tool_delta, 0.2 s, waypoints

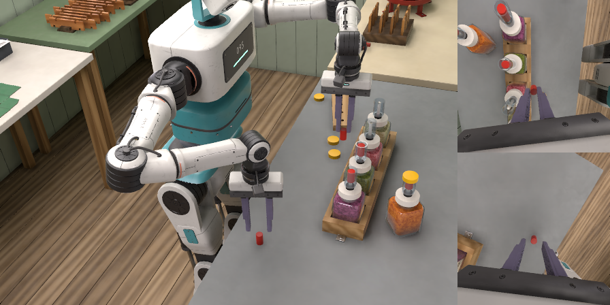R -1 1031 1034, 0 100 0, -99 0 10, 44. L 256 918 1293, 0 100 -1, -96 0 26, 18. Base. Camera 1096, -5 61 79, 100 8 0

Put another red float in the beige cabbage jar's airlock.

R500500500500500500500 L461476473500499500482 B500500500
